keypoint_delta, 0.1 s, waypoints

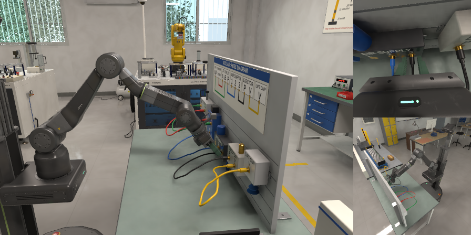R 176 476 997, 63 77 6, 9 0 -100, 28. Base. Camera 570, 0 31 95, 100 0 0

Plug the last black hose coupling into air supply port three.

R451455496499502500499502500 B499500500
